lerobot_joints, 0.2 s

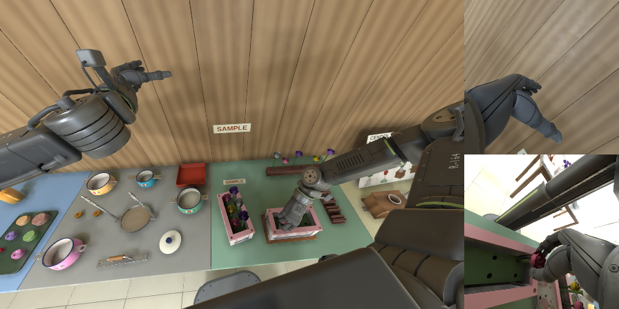R joints -66 120 12 119 140 -34 -147, 277 -257 135, 19 21 -96, -78 63 -1, 29, tips 13 17 104, 20 59 105, 5 59 105, -8 34 54, -17 33 49. L joints 88 45 -72 132 15 -78 165, 539 62 592, 67 -74 -3, -74 -67 1, 81, tips 13 10 103, 18 -89 104, 3 -90 105, -11 -90 102, -24 -88 86. Torso joints 856. Base. Camera 130 -20 724, 65 -16 -74, -25 -97 0
{"right_j1.pos": -65.9, "right_j2.pos": 119.9, "right_j3.pos": 11.7, "right_j4.pos": 119.0, "right_j5.pos": 139.9, "right_j6.pos": -34.1, "right_j7.pos": -146.7, "right_grip.pos": 36, "right_thumb_x.pos": 12.9, "right_thumb_y.pos": 17.0, "right_thumb_z.pos": 104.3, "right_index_x.pos": 19.8, "right_index_y.pos": 58.9, "right_index_z.pos": 105.1, "right_middle_x.pos": 4.8, "right_middle_y.pos": 59.0, "right_middle_z.pos": 105.0, "right_ring_x.pos": -8.0, "right_ring_y.pos": 34.3, "right_ring_z.pos": 54.0, "right_little_x.pos": -17.2, "right_little_y.pos": 32.7, "right_little_z.pos": 49.1, "left_j1.pos": 88.1, "left_j2.pos": 45.3, "left_j3.pos": -72.3, "left_j4.pos": 132.1, "left_j5.pos": 14.7, "left_j6.pos": -77.8, "left_j7.pos": 165.4, "left_grip.pos": 100, "left_thumb_x.pos": 12.7, "left_thumb_y.pos": 10.3, "left_thumb_z.pos": 103.3, "left_index_x.pos": 17.7, "left_index_y.pos": -89.0, "left_index_z.pos": 104.3, "left_middle_x.pos": 3.4, "left_middle_y.pos": -89.5, "left_middle_z.pos": 105.3, "left_ring_x.pos": -10.5, "left_ring_y.pos": -90.1, "left_ring_z.pos": 102.1, "left_little_x.pos": -23.6, "left_little_y.pos": -87.9, "left_little_z.pos": 85.7, "t1.pos": 855.8, "forward.pos": 0.0, "left.pos": 0.0, "turn_left.pos": 0.0}

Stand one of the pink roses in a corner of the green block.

{"right_j1.pos": -65.9, "right_j2.pos": 119.9, "right_j3.pos": 11.7, "right_j4.pos": 119.0, "right_j5.pos": 139.9, "right_j6.pos": -34.1, "right_j7.pos": -146.7, "right_grip.pos": 35, "right_thumb_x.pos": 13.8, "right_thumb_y.pos": 17.0, "right_thumb_z.pos": 104.3, "right_index_x.pos": 19.6, "right_index_y.pos": 58.0, "right_index_z.pos": 105.8, "right_middle_x.pos": 4.8, "right_middle_y.pos": 58.9, "right_middle_z.pos": 105.6, "right_ring_x.pos": -8.0, "right_ring_y.pos": 34.3, "right_ring_z.pos": 53.9, "right_little_x.pos": -17.8, "right_little_y.pos": 32.6, "right_little_z.pos": 48.9, "left_j1.pos": 88.1, "left_j2.pos": 45.3, "left_j3.pos": -72.3, "left_j4.pos": 132.1, "left_j5.pos": 14.7, "left_j6.pos": -77.8, "left_j7.pos": 165.4, "left_grip.pos": 100, "left_thumb_x.pos": 12.7, "left_thumb_y.pos": 10.3, "left_thumb_z.pos": 103.3, "left_index_x.pos": 17.7, "left_index_y.pos": -89.0, "left_index_z.pos": 104.3, "left_middle_x.pos": 3.4, "left_middle_y.pos": -89.5, "left_middle_z.pos": 105.3, "left_ring_x.pos": -10.5, "left_ring_y.pos": -90.1, "left_ring_z.pos": 102.1, "left_little_x.pos": -23.6, "left_little_y.pos": -87.9, "left_little_z.pos": 85.7, "t1.pos": 855.8, "forward.pos": 0.0, "left.pos": -0.1, "turn_left.pos": 0.0}
